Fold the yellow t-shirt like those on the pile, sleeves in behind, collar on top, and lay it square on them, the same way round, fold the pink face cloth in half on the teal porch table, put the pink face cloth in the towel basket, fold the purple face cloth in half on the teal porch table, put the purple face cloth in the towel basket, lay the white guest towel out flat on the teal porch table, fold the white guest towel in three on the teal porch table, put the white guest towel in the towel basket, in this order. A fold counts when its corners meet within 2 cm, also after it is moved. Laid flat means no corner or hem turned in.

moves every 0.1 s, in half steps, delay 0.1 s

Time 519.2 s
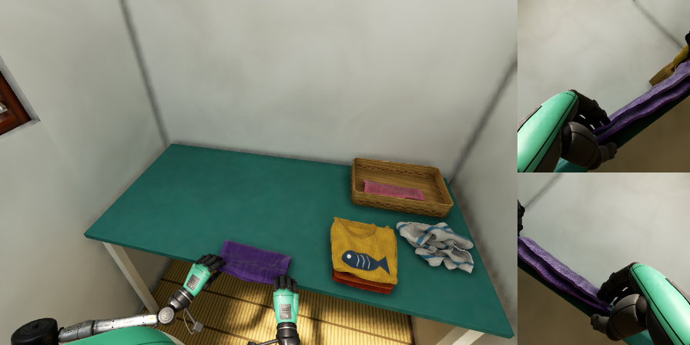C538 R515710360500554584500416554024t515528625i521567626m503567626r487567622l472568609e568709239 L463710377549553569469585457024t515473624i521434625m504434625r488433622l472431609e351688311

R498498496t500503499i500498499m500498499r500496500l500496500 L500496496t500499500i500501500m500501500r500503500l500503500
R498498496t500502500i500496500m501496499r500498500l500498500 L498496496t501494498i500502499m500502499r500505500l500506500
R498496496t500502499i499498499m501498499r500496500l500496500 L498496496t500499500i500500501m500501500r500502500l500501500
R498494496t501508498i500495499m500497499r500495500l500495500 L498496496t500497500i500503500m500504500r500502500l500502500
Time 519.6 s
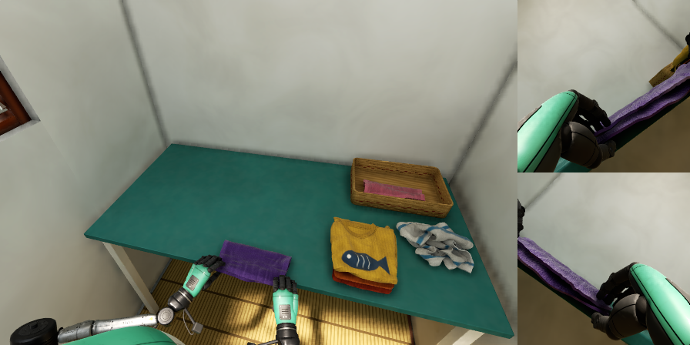C538 R515710359500554584500416554019t515531624i521564626m504564625r488563622l472565609e568708238 L463709376549553569469585457018t515468624i521435625m504435625r488438622l472436609e351688311

R498494498t502518494i499490497m500495498r500495500 L500496496i500503500m500504500r500502500l500502500
R498494500t502524491i499487496m500493498 L500494498t500497500i500506500m500505500
R498494500 L500494500t501492498i500505499m500502499r500504500l500504500
R498494500i500491497m500495499r500499500l500499500 L500494500t502483494i499509497m500504498r500504500l500504500
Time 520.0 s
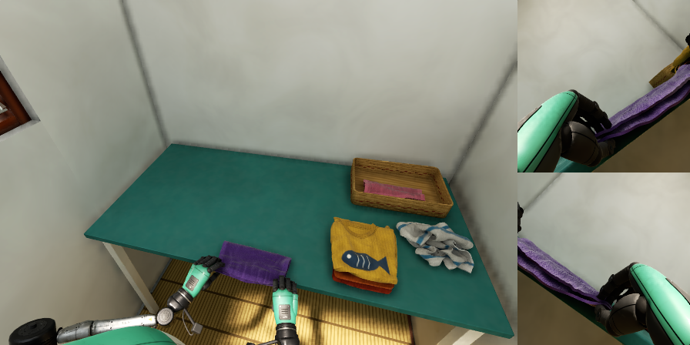C538 R514708359500554584500416554002t516543621i520559624m504560624r488558622l472561609e568708239 L463708375549553569469585457011t515466624i521440625m504440625r488440622l472438609e350687311

R500494502i500490497r500498500l500498500 L502494500t502476490i499512495m500507497r500504500l500504500
Rt502515494m500495499 Lt502481492
R500498500i500489496r500498500l500498500 L500498500
Ri500488496m501495498r500498500l500498500 Lr500501500l501501500
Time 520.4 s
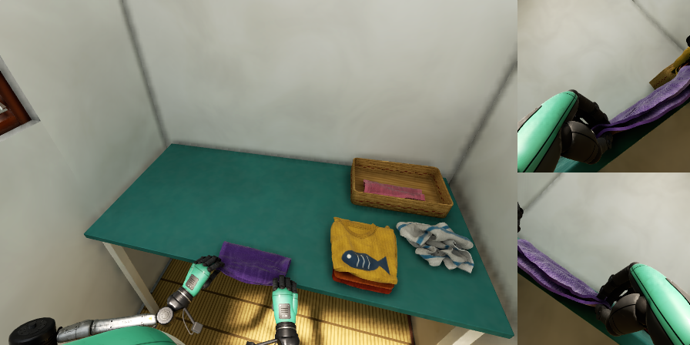C538 R514708359500554584500416554000t517543621i522559625m504558624r488555622l472557609e568708239 L463708375549553569469585457002t516458622i521441624m504442624r488445622l473443609e350687311

Rt501516493m501495498r500498500l500498500 Li500512496
Rt501516493 Lt502483493r500501500l500501500
Ri499487496m500494498 Ll500501500
Rr500499500 Lm501506498r500501500l500501500
Rl500499500 Lt502483493i499513496r500501500l500501500
Rt501517492i498487495r500499500l500498500
Rt501518492r500499500 Lt502482492r500501500l500501500
Rm500494497 Lt502481492i498513495m500507498r500502500l500501500
Ll500501500
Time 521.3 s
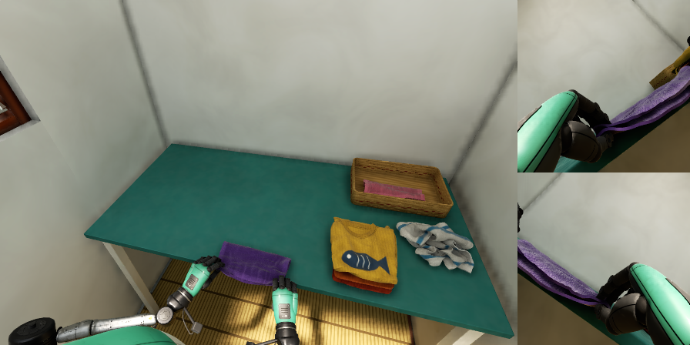C538 R514708359500554584500416554000t516543622i520559625m504557625r488553622l472555609e568708239 L463708375549553569469585457001t516458622i521442625m504443625r488447622l472445609e350687311

R500496500i500486495 L500496500i499514495l500501500
R502488502498500500500 L502490502498500502500m500507497l500501500
R501480506m501494498 L503480506496500502500t502480492r500501500l500501500
R503470510496500500500e512482519 L505470512496500502500t502480491
R505464514494500499500r500499500e516476528 L504462518496500504500i498515495m501507497l500501500
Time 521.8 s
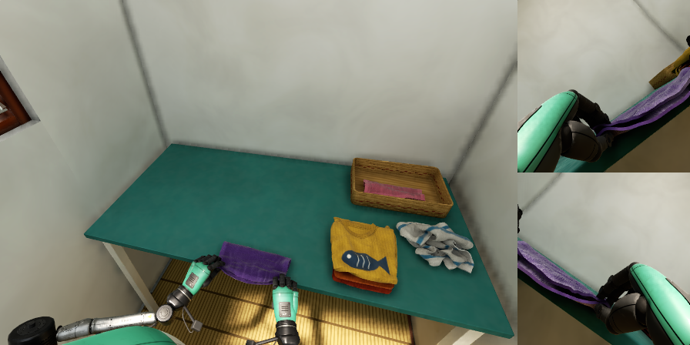C538 R514705360500555584500416555000t516543622i521558625m504557625r488553622l472555609e570706241 L464705376549555568468584455001t516458623i522442626m504443625r488448622l472446609e350686312

R508456521490500499500 L508454525493500505500t502480491i498515494m501508497
R510452527488500499500 L509452529491500507500
R511452531488500501500 L511450531489500507500t502479491i499515494r500501500
R511454531490500501500t501519492 L511452531491500507500l500501500
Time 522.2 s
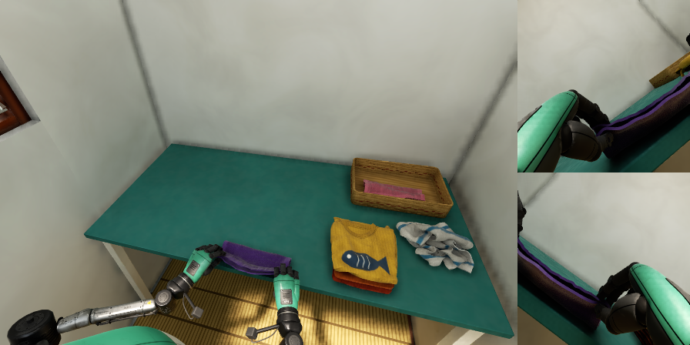C538 R516695365500561580500420561000t517543622i522558625m504557625r488552622l472555609e573700250 L465696382546560565465580451001t516458623i521442626m504443626r488449622l472447609e352682316

R513454531490500499500 L513452531491500505500e516474528
R513454533490500499500i499486495m500494498l500499500 L513454531491500505500e518472528
R513454533492498499500i499485494m500493497 L513454531493498505500i499516494
R515454532492496499500r500499500 L515454530493498505500
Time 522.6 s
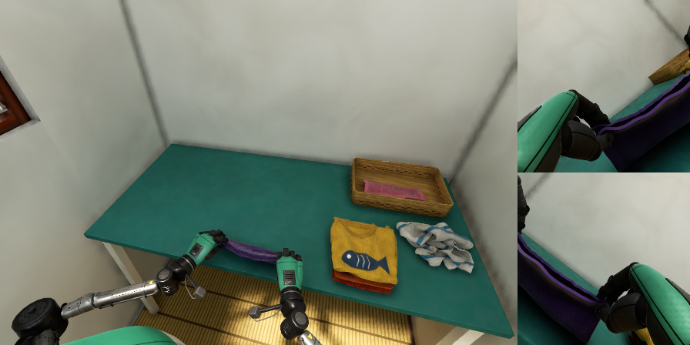C538 R519686372500566575500425566000t517543622i522559626m504557625r488552622l472554609e574694258 L468686389544567561461575446001t516458623i521442626m504443626r488449622l472448609e356677322

R521456530492496499500t501519491e508462527 L520454526494496503500
R526456528494498501500e508460523 L522456522494496503500t502478490m500508496
R528456527494498501500 L526458522496496504500
R530458527494496499500 L526458522496496504500
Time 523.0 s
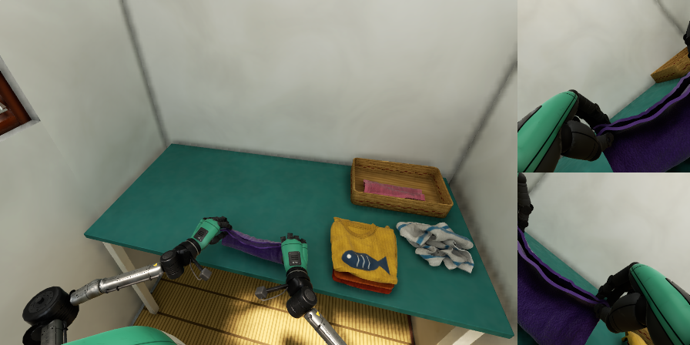C538 R523677379498570571498429570000t517544622i522559626m503556625r488551622l472554609e575686264 L472677395540571558460571441001t516459623i522442626m504444626r488449622l472448609e363673328

R530460527494496499500 L528458521496496504500
R532462527494498499500 L530460519496498504500
R534462527494498499500 L532462519496498504500
R533462529494496499500 L532462521494496501500
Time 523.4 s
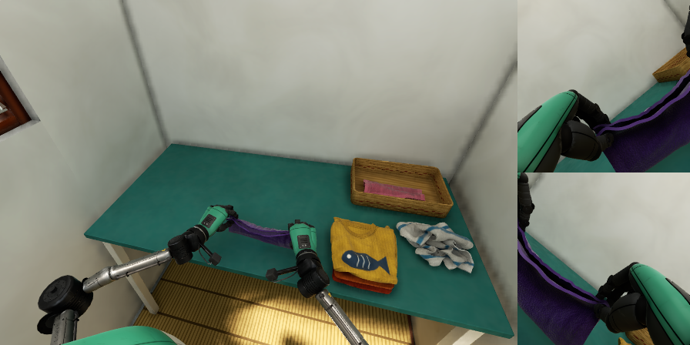C538 R530668385497574567496433574000t517543623i522558626m503555625r488551622l472554609e575680268 L479669399537574556459567438001t516459623i522442626m504444625r488449622l472448609e372669334

R535464529494496499500 L534464521494496501500e546474522
R537468530494496499500 L534468521496496504500
R539472530496496500500 L536472521498494504500
R541474530498494500500 L538474520498494502500
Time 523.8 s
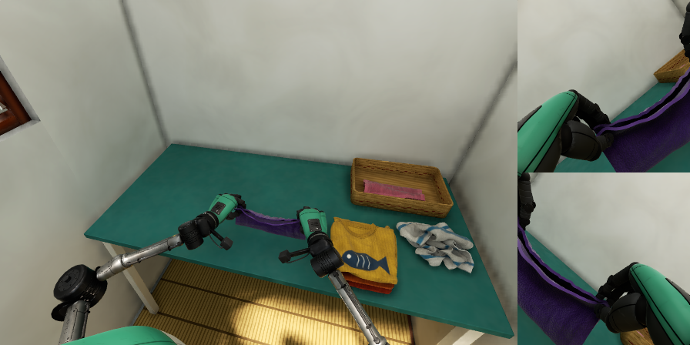C538 R538661391495577563494436577000t517543623i522558626m503555625r488551622l472554609e574674272 L486662404533577554460564434001t516459623i522442626m504444625r488449622l472448609e382664339

R543474530498494500500 L540476520496494502500
R544474528498494500500 L541476518498494502500
R542476528498494500500 L543478518498494502500
R546480528496494500500 L543480516498494500500
